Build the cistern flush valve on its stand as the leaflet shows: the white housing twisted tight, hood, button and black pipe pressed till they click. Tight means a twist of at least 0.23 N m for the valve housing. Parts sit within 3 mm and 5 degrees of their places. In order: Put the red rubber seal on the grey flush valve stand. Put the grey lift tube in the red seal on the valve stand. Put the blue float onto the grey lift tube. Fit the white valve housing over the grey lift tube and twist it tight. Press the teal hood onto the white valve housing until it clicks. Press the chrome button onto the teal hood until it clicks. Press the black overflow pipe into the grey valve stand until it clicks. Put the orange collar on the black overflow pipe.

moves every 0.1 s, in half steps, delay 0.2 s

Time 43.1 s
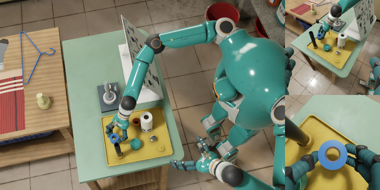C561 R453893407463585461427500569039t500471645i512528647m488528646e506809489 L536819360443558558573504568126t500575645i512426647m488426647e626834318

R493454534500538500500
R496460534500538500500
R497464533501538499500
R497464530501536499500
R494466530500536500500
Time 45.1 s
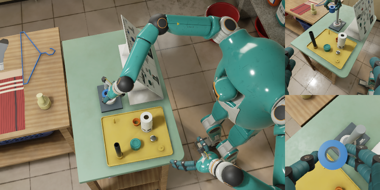C561 R447857449458586528556500583039t500471645i512528647m488527646e510786493 L536820360443558558573504568126t500575645i512426647m488426647e626834318

R487490573500522500500
R489504558501512501500
R494514538503504500500
R498512517
hold
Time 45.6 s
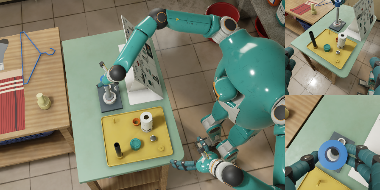C561 R444855466465586537572500569039t500471645i512528647m488527646e510785501 L536820360443558558573504568126t500575645i512426647m488426647e626834318

hold
R499510499496500499500
R497518497494500497500
R499520499497500497500
R500518497
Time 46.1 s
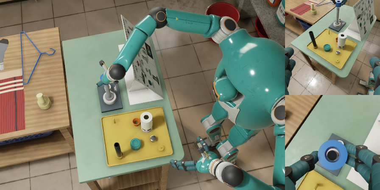C561 R444858467465587536573501569039t500471645i512528647m488527646e509787501 L536820360443558558573504568126t500575645i512426647m488426647e626834318

R501520499
R500524500e498504496
R500538500503500503500
R501552499507500507500
R503560497513498515500
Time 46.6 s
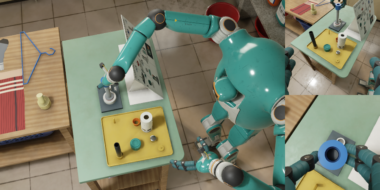C561 R444864467466587535573500569039t500471645i512528647m488527646e508789500 L536820360443558558573504568126t500575645i512426647m488426647e626834318

R503564497519498521500
R503566497522500520500
R501564499518500516500
R501566499509500511500
R500564500
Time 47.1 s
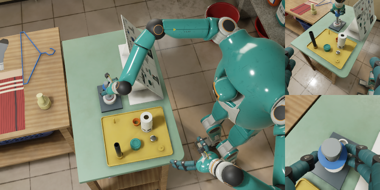C561 R444881466454575548572500569039t500471645i512528647m488527646e507799490 L536820360443558558573504568126t500575645i512426647m488426647e626834318

R499552499
R499538499
R500526500
R500518500
R500510500
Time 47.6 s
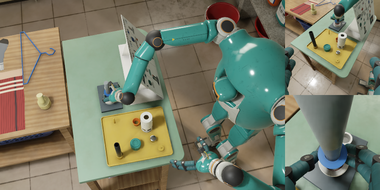C561 R444894467452572550573501569040t500471645i512528647m488527646e507808486 L536820360443558558573504568126t500575645i512426647m488426647e626834318

hold
hold
R500504500t500507499i500493499m500495500
Rt500502500i500498500m500498500
Rt500499500i500501500m500501500
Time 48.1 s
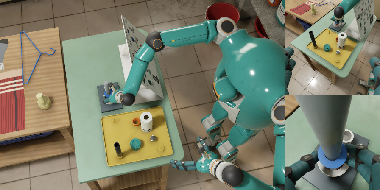C561 R444896467452572550572501569040t500471645i512528647m488527646e507809486 L536820360443558558573504568126t500575645i512426647m488426647e626834318

Rt500498500i500502500m500502500
Rt500497500i500503500m500504500
Rt500496500i500504500m500505500
Rt500493499i500507499m500508500
Rt500494500
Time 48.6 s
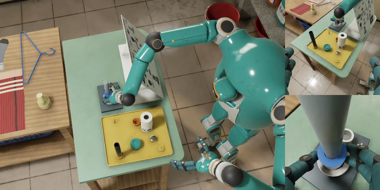C561 R444896466452572550572501569045t500468646i512531647m488530646e506809486 L536820360443558558573504568126t500575645i512426647m488426647e626834318

hold
Ri500502500m500502501
R501498499
R510486490
R519470479501498499500
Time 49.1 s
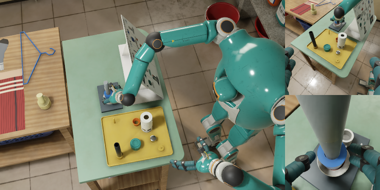C561 R444896466452572550572501569059t500462646i512537647m488537647e507809486 L536820360443558558573504568126t500575645i512426647m488426647e626834318

R523450469501492499500
R524440465500486497500e508444500
R523440464500476494500
R523446464501470490500
R521456465501466490500
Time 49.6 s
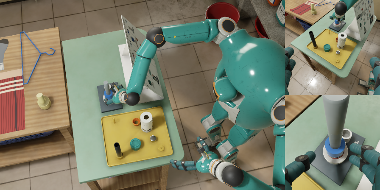C561 R450883458448573544564500577059t500462646i512537647m488537647e508797486 L536819360443558558573504568126t500575645i512426647m488426647e626834318

R520458467500466492500
R520460470501466493500
R520464470501466493500
R521466468500464492500
R522468471500464492500
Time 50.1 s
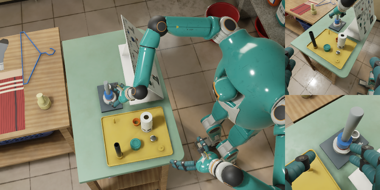C561 R455871449442577526535495593059t500462646i512537647m488537647e510786492 L536820360443558558573504568126t500575645i512426647m488426647e626834318

R523470472501466490500
R523474472501466490500
R526476472500466492500
R530478473500466492500
R532482475500466492500e508480521
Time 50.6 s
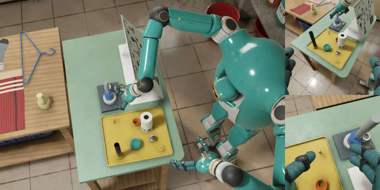C561 R462863440442581507502493600059t500462646i512537647m488537647e512779499 L536820360443558558573504568126t500575645i512426647m488426647e626834318

R533484476500464492500e508482521
R537490480501464490500
R540494483500466492500
R542502484500466492500
R545506487500466492500
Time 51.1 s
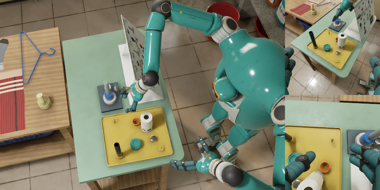C561 R472860434449586489468494595059t500462646i512537647m488537647e514776505 L536819360443558558573504568126t500575645i512426647m488426647e626834318

R548512490500466492500
R548518493500464492500
R549524497501464490500
R551530501501466490500e499506516
R554536501500468492500
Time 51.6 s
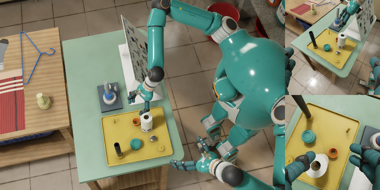C561 R485864431462589474438497579059t500462646i512537647m488537647e513777511 L536820360443558558573504568126t500575645i512426647m488426647e626834318

R551538501501470493500
R541538500500480494500
R528532499
R517518499
R506504500500500500500
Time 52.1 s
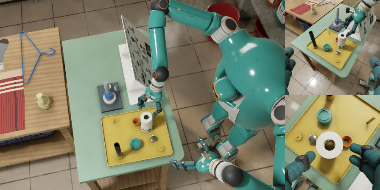C561 R498874431473591467423500564059t500462646i512537647m488537647e512781512 L536820360443558558573504568126t500575645i512426647m488426647e626834318

hold
hold
R493520493t500492500i500508500m500508500
R488540483t500491500m500509500
R487544482
R487538485i500504500e490520472
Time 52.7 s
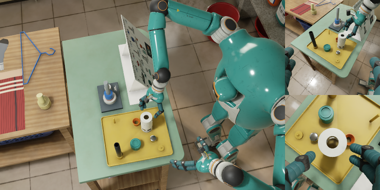C561 R497877429473591467423500564065t500458646i512540647m488540647e510784510 L536819360443558558573504568126t500575645i512426647m488426647e626834318

R490534488
R493528490i500501500
R496514496
hold
R500500500
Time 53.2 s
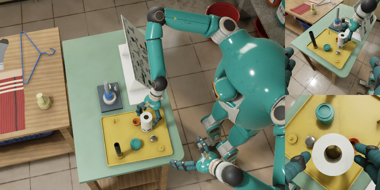C561 R494886426473591468423500564076t500453646i512546647m488546647e508789504 L536820360443558558573504568126t500575645i512426647m488426647e626834318

hold
Rt500504500i500496500m500496500
Rt500505500i500495500
Rm500496500
Rt500504500i500495500m500495500
Rt500504500i500495500m500495500
Rt500505500i500495500m500495500
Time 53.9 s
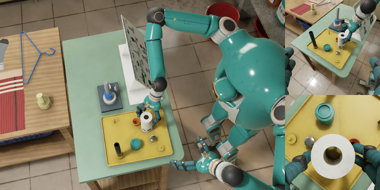C561 R494886426473591467423500564067t500458646i512541647m488542647e508789504 L536820360443558558573504568126t500575645i512426647m488426647e626834318

Rt500505500i500495500m500495500
Rt500505500i500495500m500495500
Rt500505500i500495500m500495500
Rt500500499i500500499m500495500
Rt500504499i500497499m500497499
Rt500511498i500492499m500493499
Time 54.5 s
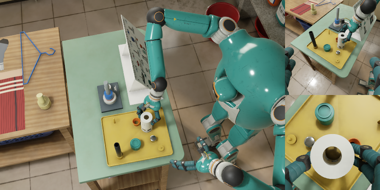C561 R494886426473591467423500564055t500463646i512535647m488535647e508789504 L536820360443558558573504568126t500575645i512426647m488426647e626834318

Rt500518496i500488498m500489497
Rt500518496i500487498m500488497
R500498500t500518496i500486497m500486497
R500484500i500486498
R497464500
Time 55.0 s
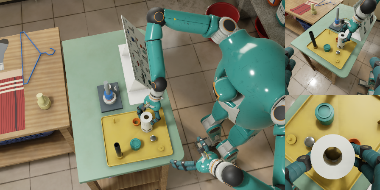C561 R494886426473591467423500564052t500465645i512534646m488534646e508789504 L536820360443558558573504568126t500575645i512426647m488426647e626834318

R492440506501498501500
R485422513501494501500
R474412522500488500500
R466412528501482499500
R457416534501478499500
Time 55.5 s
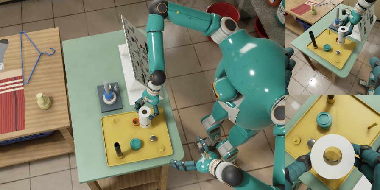C561 R491869429474591466420500560052t500465645i512534647m488534646e512780513 L536820360443558558573504568126t500575645i512426647m488426647e626834318

R453420539501476499500
R448424542501474499500
R444430546501474499500e514500543
R438436552500474500500
R434442553501472501500
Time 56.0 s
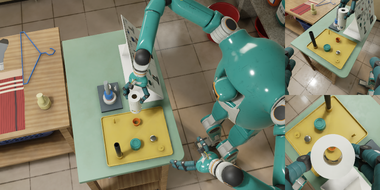C561 R478848440484591463409500541052t500465645i512534647m488534646e517778528 L536820360443558558573504568126t500575645i512426647m488426647e626834318

R431452556503474500500
R427460558501476499500
R424470561500476500500
R423480562501478501500
R427492561501486501500e485512475
